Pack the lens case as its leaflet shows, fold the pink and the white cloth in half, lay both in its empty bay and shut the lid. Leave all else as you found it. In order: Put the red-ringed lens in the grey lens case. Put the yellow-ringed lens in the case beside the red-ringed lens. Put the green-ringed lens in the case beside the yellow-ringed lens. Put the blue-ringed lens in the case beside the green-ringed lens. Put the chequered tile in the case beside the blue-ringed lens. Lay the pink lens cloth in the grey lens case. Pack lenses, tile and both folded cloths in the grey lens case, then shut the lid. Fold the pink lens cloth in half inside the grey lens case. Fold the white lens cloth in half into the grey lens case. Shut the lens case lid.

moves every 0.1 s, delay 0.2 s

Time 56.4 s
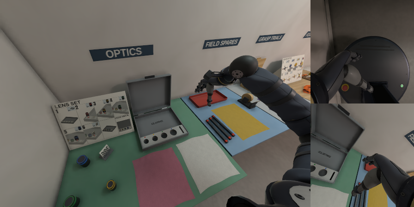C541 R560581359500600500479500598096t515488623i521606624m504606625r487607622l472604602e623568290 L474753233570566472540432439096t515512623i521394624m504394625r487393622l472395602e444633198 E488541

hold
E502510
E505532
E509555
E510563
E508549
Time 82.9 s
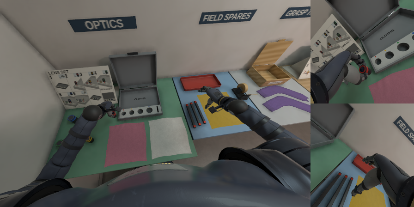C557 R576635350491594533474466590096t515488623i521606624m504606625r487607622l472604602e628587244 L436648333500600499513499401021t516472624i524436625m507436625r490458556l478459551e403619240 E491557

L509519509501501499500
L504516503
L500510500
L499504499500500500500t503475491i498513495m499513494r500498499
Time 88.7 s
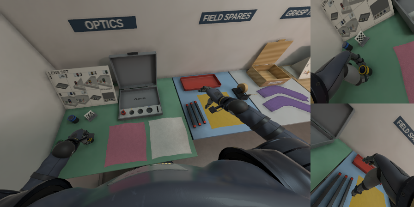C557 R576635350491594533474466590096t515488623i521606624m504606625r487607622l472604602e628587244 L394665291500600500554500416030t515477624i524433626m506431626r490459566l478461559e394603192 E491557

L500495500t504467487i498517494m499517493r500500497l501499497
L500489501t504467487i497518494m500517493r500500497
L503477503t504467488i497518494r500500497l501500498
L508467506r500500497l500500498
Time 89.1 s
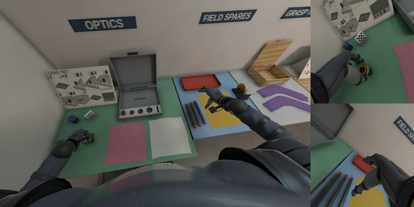C557 R576635350491594533474466590096t515488623i521606624m504606625r487607622l472604602e628587244 L394663292500600500554500416026t515475624i524433625m506433625r490460562l479460556e393602192 E491557

L516463512499501500500r500500497l500500498e489498516
L524466519499503500500e490505526
L532477526500507500500t503467487r500499497l500499498
L539488531500510500500
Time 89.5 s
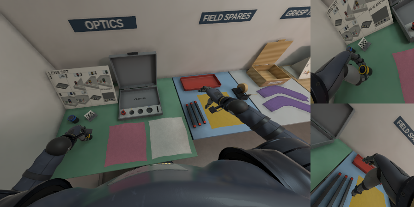C557 R576636350491594533474466590096t515488623i521606624m504606625r487607622l472604602e628587244 L400649297500600500552500415026t516475624i524434625m507433625r490460559l479460554e389602198 E491557

L543495534500512500500
L544498535500513500500r500499499l500499499
L544499535500513499500
L545499534500513499500
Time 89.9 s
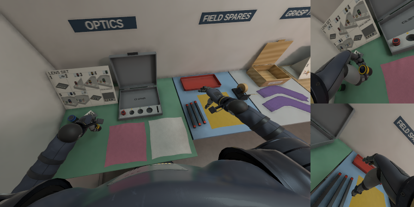C557 R576636350491594533474466590096t515488623i521606624m504606625r487607622l472604602e628587244 L415646309500600500540500408026t516475624i524434625m507433625r490459557l478459552e393612216 E491557

L545500534500513500500r499499499
L544500535501513500500
L544500534501513499500
L543501533500512499500
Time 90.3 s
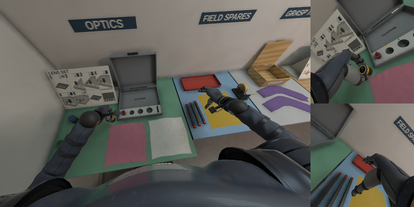C557 R576636350491594533474466590096t515488623i521606624m504606625r487607622l472604602e628587244 L436646326499600499519499402026t516475624i524434625m507433625r490458556l478458551e402619235 E491557

L538506529500510500500
L531512524501507500500
L520517516501504499500
L511519509
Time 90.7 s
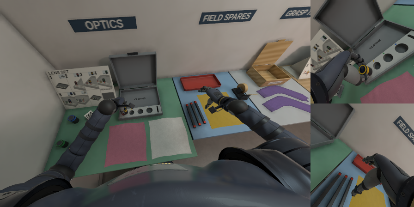C557 R576636350491594533474466590096t515488623i521606624m504606625r487607622l472604602e628587244 L451648337499600499505499400026t516475624i524434625m507433625r490457556l478458551e411622249 E491557

L504516503
L501510500
L500504499
hold
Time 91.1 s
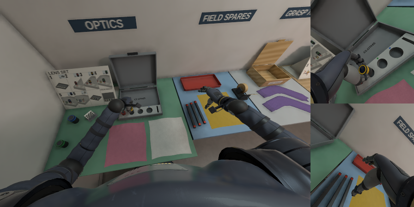C557 R576636350491594533474466590096t515488623i521606624m504606625r487607622l472604602e628587244 L455655341500600500503500400026t516475624i524434625m507433625r490457556l478458551e414623250 E491557

L499500500
hold
hold
hold
hold
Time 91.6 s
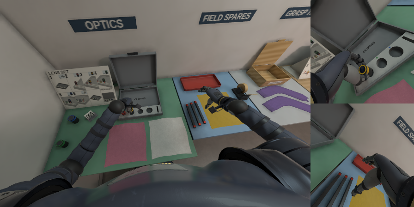C557 R576636350491594533474466590096t515488623i521606624m504606625r487607622l472604602e628587244 L455656341500600500503500400026t516475624i524434625m507433625r490457556l478458551e414623249 E491557

L500501500
L499504499499500501500
L499506499
L500507500499500500500
L500509500
L500511500
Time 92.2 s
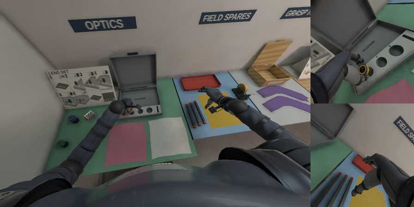C557 R576636350491594533474466590096t515488623i521606624m504606625r487607622l472604602e628587244 L455658341499600499503499400026t516475624i524434625m507433625r490457556l478458551e414623249 E491557

L500512499
L500510499
L500507499
hold
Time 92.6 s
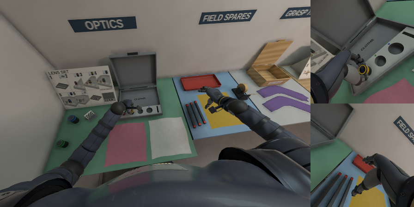C557 R576636350491594533474466590096t515488623i521606624m504606625r487607622l472604602e628587244 L455662341500600498503498400026t516475624i524434625m507433625r490457556l478458551e415623248 E491557

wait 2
Lt501482495i499509497m499509497
L500498500t499500500i500501500m500501500e496498503
L500494500t500501500i500499500m500499500e496498503
L499489500t500502500i500497500m501497500
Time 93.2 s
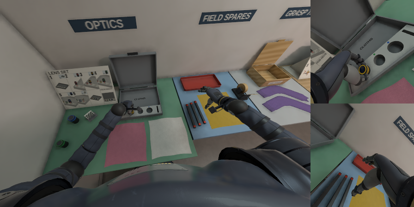C557 R576636350491594533474466590096t515488623i521606624m504606625r487607622l472604602e628587244 L455663341500600498503498400027t516476624i524433625m506433625r490457556l478458551e414623248 E491557

L494482497t500502500i500496500m500496500
L487476494t500507500i500492500m500492500r500501502l500501501
L477475488500499500500t500512500i500487500m500488500r501503503l500500503
L467478482500497500500m500490500r500501506l500501504
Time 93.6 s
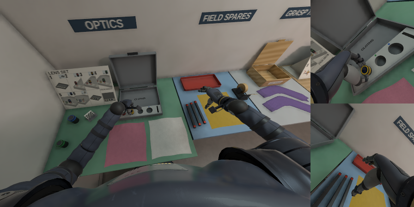C557 R576636350491594533474466590096t515488623i521606624m504606625r487607622l472604602e628587244 L452656340500600499503499400038t515480624i524428625m506427625r490458557l478458551e411622248 E491557

L458486477500493500500t500505500r500501504
L454493475500489500500l501502504
L453497474500488500500r500500502
L452499474500487500500r500500502l501501503
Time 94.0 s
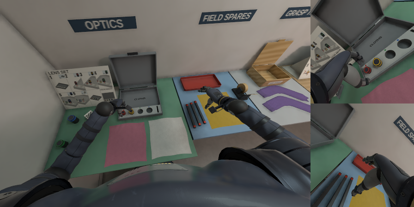C557 R576635350491594533474466590096t515488623i521606624m504606625r487607622l472604602e628587244 L439650332500600499511499401057t515490624i524417625m507418625r490460562l478459555e401619237 E491557

L452500474499486500500r500500502
L452500474499486500500r500500502e479482467
L452500474500487501500r500500502l500500501e479480467
L451501474500487501500
